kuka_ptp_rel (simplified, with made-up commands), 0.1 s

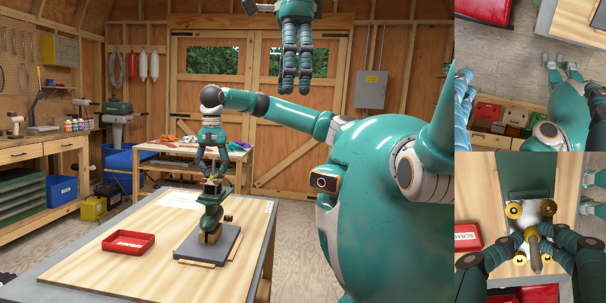R joints 103 55 -74 96 -73 93 75, 455 -122 242, -5 2 -100, -98 19 5, 15, tips 0 -16 146, 12 16 147, -12 16 147. L joints 8 144 29 88 -33 108 -64, 305 316 504, 0 0 -100, 0 -100 0, 126, tips 0 75 145, 12 -74 147, -12 -74 147. Torso joints 480. Base. Camera 384 862 485, 3 -98 -17, -100 -4 5

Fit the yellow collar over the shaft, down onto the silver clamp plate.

R: GRIP(0.0)
R: SET_thumb({thumb_x 0.0, thumb_y 3.2, thumb_z -3.3})
R: SET_index({index_x 0.0, index_y -1.4, index_z -2.2})
R: SET_middle({middle_x 0.0, middle_y -4.6, middle_z -2.0})
